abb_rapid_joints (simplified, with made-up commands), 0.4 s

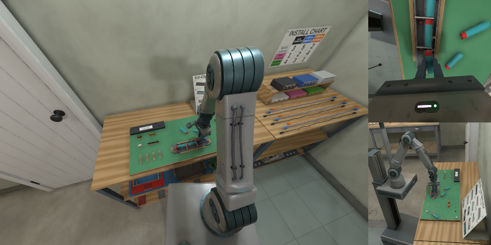R joints -14 25 -10 128 10 28 63, 447 34 75, 0 0 -100, 92 39 0, 17. Torso joints 552. Base. Camera 2 149 721, 66 -1 -75, -2 -100 0
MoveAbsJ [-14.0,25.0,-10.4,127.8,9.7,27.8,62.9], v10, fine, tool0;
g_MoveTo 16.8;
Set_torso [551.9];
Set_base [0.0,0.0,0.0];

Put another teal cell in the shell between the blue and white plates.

MoveAbsJ [-15.2,25.5,-12.3,129.1,11.7,26.4,68.5], v30, fine, tool0;
g_MoveTo 0.0;
